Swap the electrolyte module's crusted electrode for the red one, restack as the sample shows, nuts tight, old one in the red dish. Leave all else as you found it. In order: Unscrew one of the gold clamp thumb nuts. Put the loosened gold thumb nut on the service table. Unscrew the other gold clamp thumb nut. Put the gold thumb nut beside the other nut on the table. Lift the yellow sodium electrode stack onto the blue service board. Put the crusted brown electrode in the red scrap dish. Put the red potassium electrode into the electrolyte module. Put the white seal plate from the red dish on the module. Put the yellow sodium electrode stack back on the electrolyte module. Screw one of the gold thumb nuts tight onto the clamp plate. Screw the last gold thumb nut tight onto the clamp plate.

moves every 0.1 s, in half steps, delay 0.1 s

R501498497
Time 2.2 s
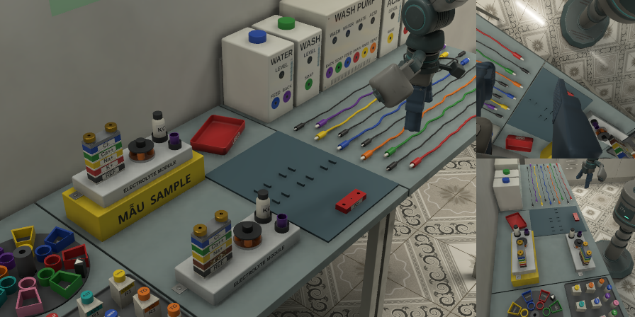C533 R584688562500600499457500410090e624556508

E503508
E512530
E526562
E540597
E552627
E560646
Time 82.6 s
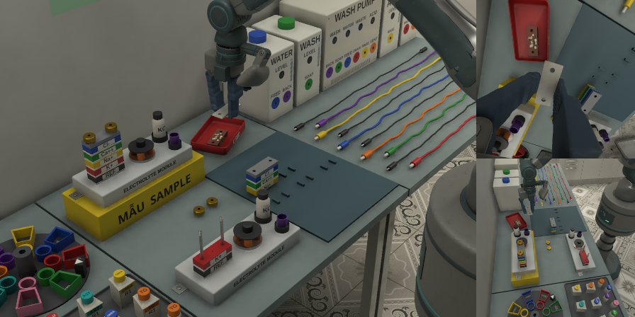C533 R488699599499600501581502441028e554585548

R502474358499516498500
R492486359
R488494359497502500500
R485496361
R485496361
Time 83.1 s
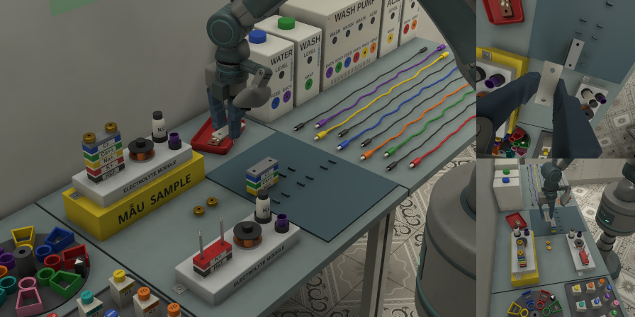C533 R488694564500600501573501432028e557572529

R485496361
R485496361
R484496362
R484496362
R485496364
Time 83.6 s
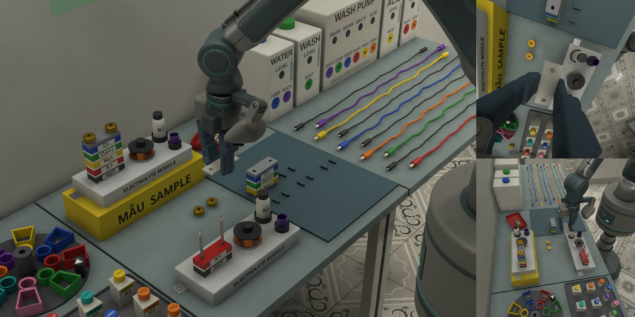C533 R484693529500600501573501432028e557568513

R486498368
R488508388
R490520413
R495530450
R499532479
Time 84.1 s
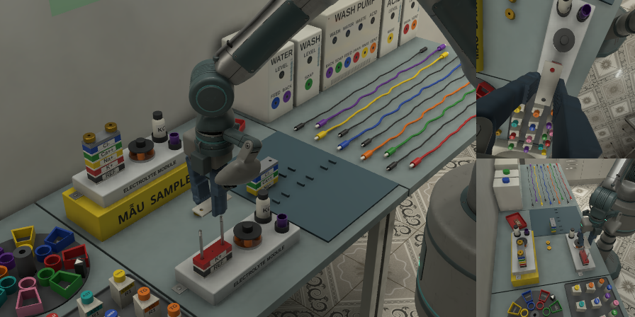C533 R481695500500600501573501432028e554568500

R502522496
R503512500
hold
hold
hold
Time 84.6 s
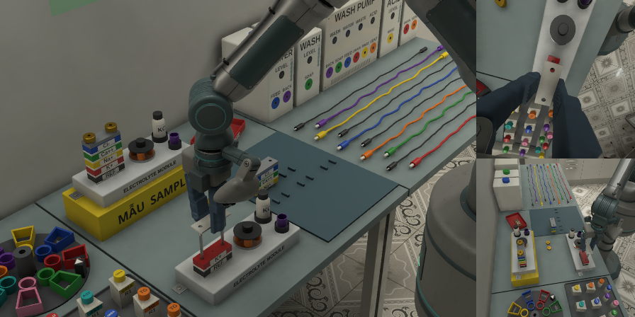C533 R481700497500600500573500432028e551571499

hold
hold
R503498503
R504498504
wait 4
R500500500
R500504500
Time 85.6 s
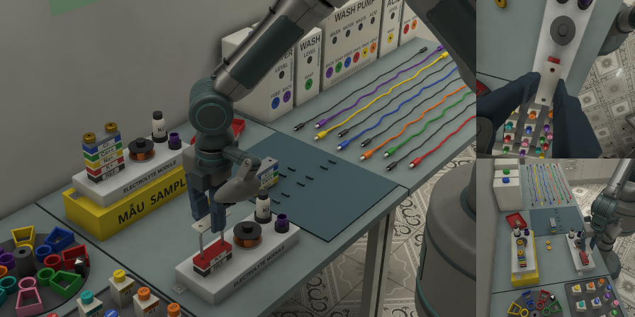C533 R481700497500600500573500432028e551571499

R501506499
R503508500
R503508500
R503510500
R503510500
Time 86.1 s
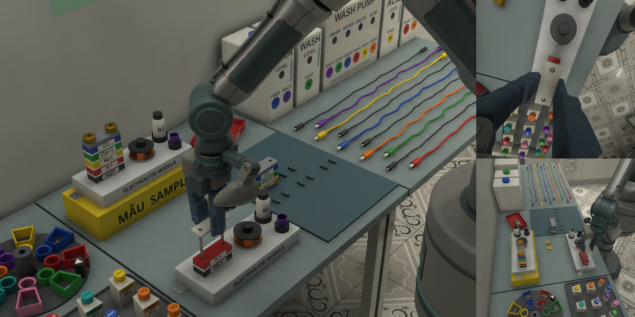C533 R481702497500600500573500432028e550572499

R504510502
R503508503
R503506503
hold
R503498500
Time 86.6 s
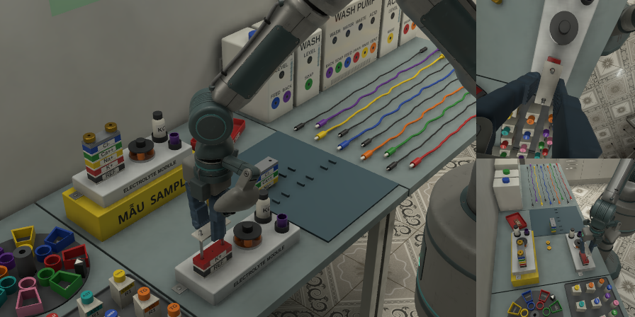C533 R481705497500600500573500432028e549573499

hold
hold
R503512500
R504528499
R504546499
R503550500
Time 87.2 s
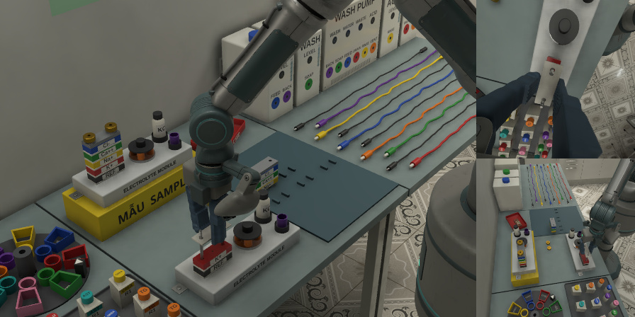C533 R481708497500600500573500432028e547575499

R503544500
R504532502
R504516502
hold
hold
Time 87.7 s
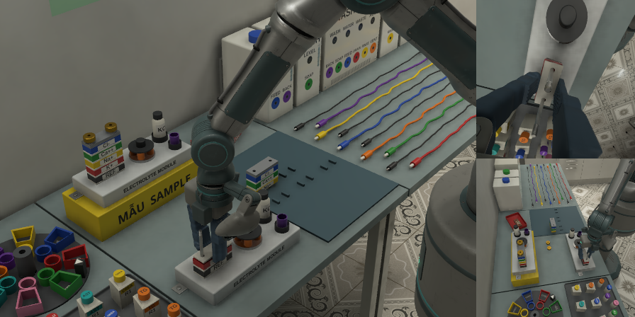C533 R481718497500600500573500432028e542580498

hold
R503496500500500500512
hold
hold
hold
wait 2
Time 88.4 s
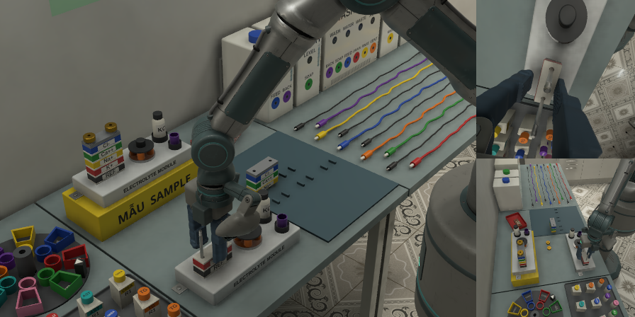C533 R481718497500600500573500432040e542580498

R503490500
R506478497
R507454496
R506426497
R507404510
R510394526
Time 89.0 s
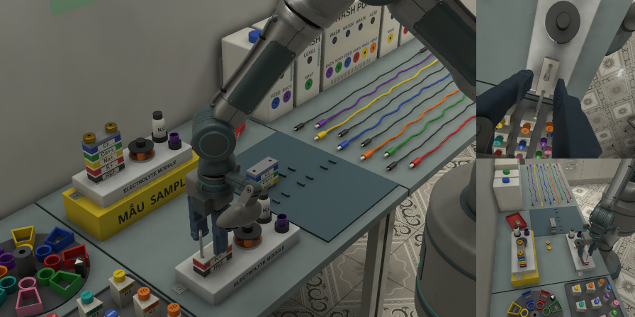C533 R481710496500600500573500432040e546575498

R522412553
R534442583
R543474608
R545490619
R547496621
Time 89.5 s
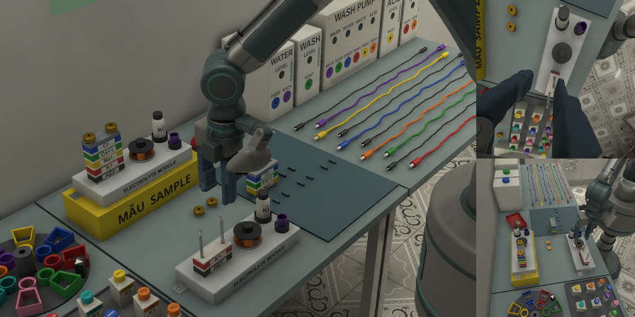C533 R487692511500600500573500432040e559565505

R547498620
R548500622
R548500622
R548500622
R547504620
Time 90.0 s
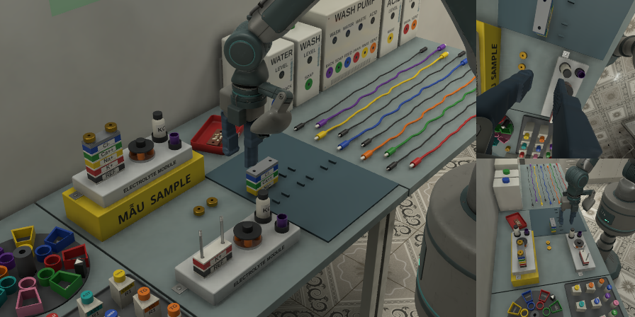C533 R498692541500600499573500432040e565563519

R542520612
R535542596
R527566570
R518582543
R509578519
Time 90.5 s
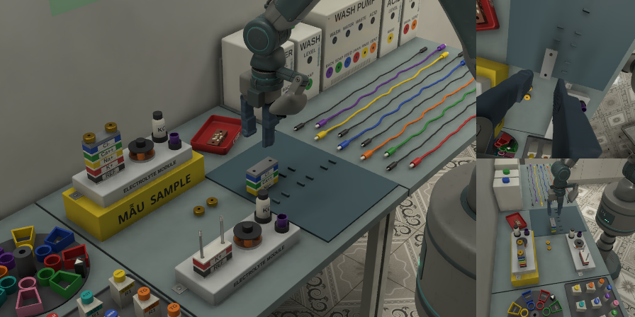C533 R507700567500600499573499432040e565568532

R504556504
R501532499
R503514497
R501506499
hold
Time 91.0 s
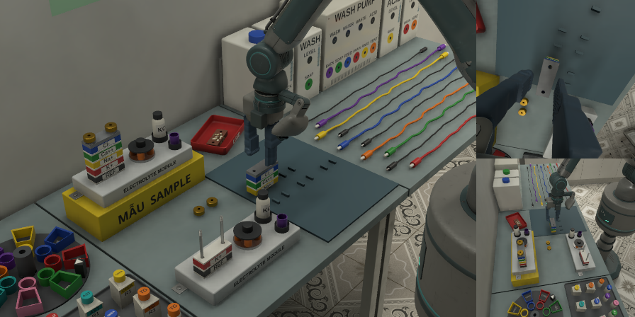C533 R508713570500600500573500432040e559574538

hold
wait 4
R500498497
R500498494
hold
hold
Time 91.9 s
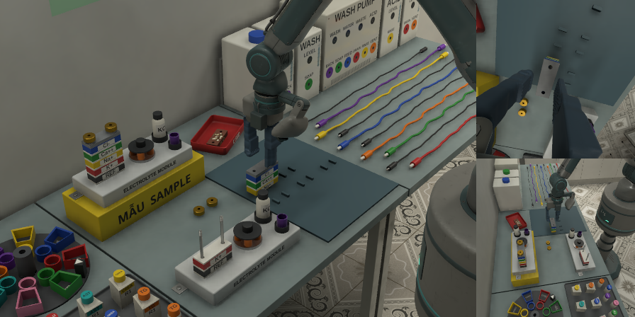C533 R508714570500600500573500432040e559574538

hold
R501514499
R500532497
R500550497
R500558500
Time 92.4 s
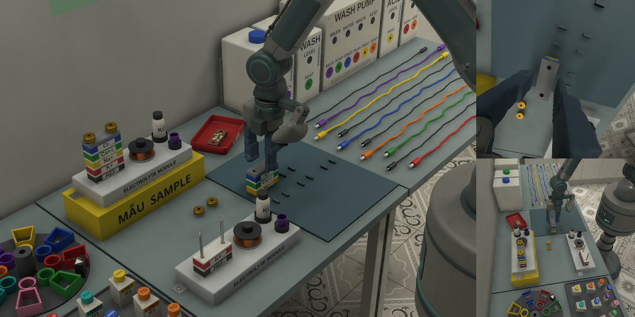C533 R508718569500600500573500432040e557576538

R501560499
R501554499
R500536500
R499518501
R497504503
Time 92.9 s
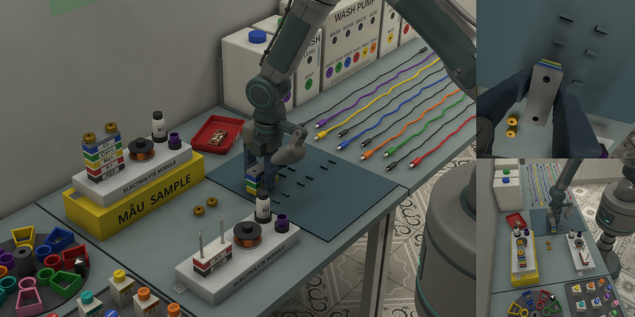C533 R508731570500600500573500432040e550584543

R497500503
hold
R500498500
hold
hold
R501498499500500500486
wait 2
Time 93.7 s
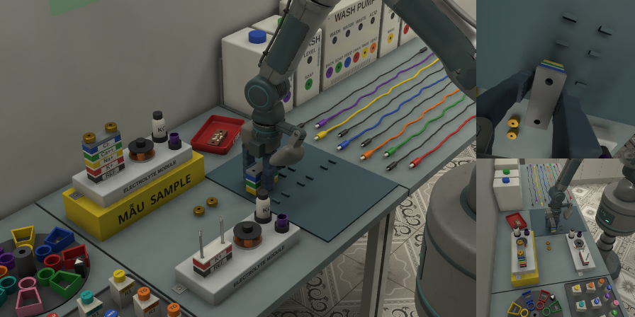C533 R507732570500600500573500432040e550586543

hold
hold
hold
R501486499500500500496
R501468499
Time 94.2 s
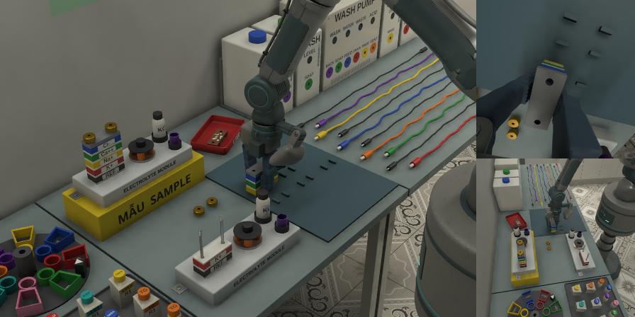C533 R507731570500600500573500432029e550586543

R501440499
R501412499
R501396499
R500392497
R498396486
